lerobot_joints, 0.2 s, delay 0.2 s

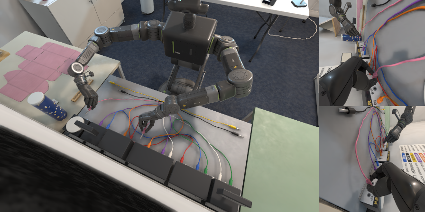R joints 102 63 -87 71 130 -53 -111, 670 -382 54, 67 0 -75, 0 100 0, 2, tips 15 35 124, 16 59 125, 7 44 65, -10 43 58, -22 42 52. L joints 118 22 -113 85 83 -23 -29, 672 -21 55, 67 0 -74, 0 100 0, 1, tips 16 -36 124, 16 -59 125, 7 -45 63, -10 -43 55, -22 -42 51. Torso joints 135. Base. Camera 872 182 789, -44 -22 -87, -40 91 -3
{"right_j1.pos": 101.6, "right_j2.pos": 62.8, "right_j3.pos": -87.5, "right_j4.pos": 70.5, "right_j5.pos": 130.1, "right_j6.pos": -52.6, "right_j7.pos": -111.4, "right_grip.pos": 2, "right_thumb_x.pos": 15.5, "right_thumb_y.pos": 34.7, "right_thumb_z.pos": 124.0, "right_index_x.pos": 16.3, "right_index_y.pos": 59.1, "right_index_z.pos": 124.9, "right_middle_x.pos": 6.9, "right_middle_y.pos": 44.2, "right_middle_z.pos": 64.5, "right_ring_x.pos": -10.1, "right_ring_y.pos": 42.7, "right_ring_z.pos": 57.8, "right_little_x.pos": -21.7, "right_little_y.pos": 41.6, "right_little_z.pos": 51.8, "left_j1.pos": 118.2, "left_j2.pos": 21.6, "left_j3.pos": -112.7, "left_j4.pos": 85.3, "left_j5.pos": 82.6, "left_j6.pos": -22.5, "left_j7.pos": -29.1, "left_grip.pos": 1, "left_thumb_x.pos": 15.8, "left_thumb_y.pos": -35.8, "left_thumb_z.pos": 124.1, "left_index_x.pos": 16.3, "left_index_y.pos": -58.9, "left_index_z.pos": 125.4, "left_middle_x.pos": 6.7, "left_middle_y.pos": -45.4, "left_middle_z.pos": 63.0, "left_ring_x.pos": -10.3, "left_ring_y.pos": -42.5, "left_ring_z.pos": 55.5, "left_little_x.pos": -21.9, "left_little_y.pos": -41.8, "left_little_z.pos": 50.7, "t1.pos": 134.9, "forward.pos": 0.0, "left.pos": 0.0, "turn_left.pos": 0.0}

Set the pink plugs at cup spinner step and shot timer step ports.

{"right_j1.pos": 101.7, "right_j2.pos": 57.9, "right_j3.pos": -87.6, "right_j4.pos": 60.5, "right_j5.pos": 131.0, "right_j6.pos": -59.4, "right_j7.pos": -112.4, "right_grip.pos": 0, "right_thumb_x.pos": 16.2, "right_thumb_y.pos": 39.7, "right_thumb_z.pos": 122.5, "right_index_x.pos": 17.0, "right_index_y.pos": 53.7, "right_index_z.pos": 123.1, "right_middle_x.pos": 6.9, "right_middle_y.pos": 44.2, "right_middle_z.pos": 64.7, "right_ring_x.pos": -10.2, "right_ring_y.pos": 42.7, "right_ring_z.pos": 57.9, "right_little_x.pos": -21.6, "right_little_y.pos": 41.6, "right_little_z.pos": 51.5, "left_j1.pos": 115.7, "left_j2.pos": 22.4, "left_j3.pos": -111.7, "left_j4.pos": 82.5, "left_j5.pos": 88.2, "left_j6.pos": -22.0, "left_j7.pos": -38.0, "left_grip.pos": 0, "left_thumb_x.pos": 18.1, "left_thumb_y.pos": -49.7, "left_thumb_z.pos": 119.2, "left_index_x.pos": 18.6, "left_index_y.pos": -45.8, "left_index_z.pos": 120.5, "left_middle_x.pos": 6.7, "left_middle_y.pos": -45.4, "left_middle_z.pos": 63.0, "left_ring_x.pos": -10.7, "left_ring_y.pos": -42.1, "left_ring_z.pos": 56.0, "left_little_x.pos": -21.5, "left_little_y.pos": -41.7, "left_little_z.pos": 50.7, "t1.pos": 134.9, "forward.pos": -0.1, "left.pos": 0.0, "turn_left.pos": 0.0}
